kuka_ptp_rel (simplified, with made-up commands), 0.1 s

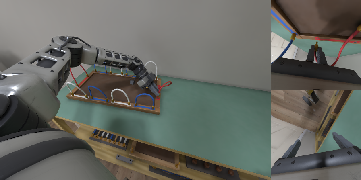R joints -2 135 6 132 -53 64 -110, 300 -291 1054, 0 0 -100, 56 83 0, 110. L joints 91 50 -116 77 -29 51 91, 519 189 911, 8 -74 -67, 99 10 0, 12. Torso joints 417. Base. Head 35 41. Camera 108 49 1297, 61 44 -66, 58 -81 0

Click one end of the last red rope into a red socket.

L: PTP_REL {A1 -0.66, A2 -0.23, A3 0.12, A4 -0.33, A5 0.10, A6 -0.26, A7 -0.45}
L: GRIP(0.0)
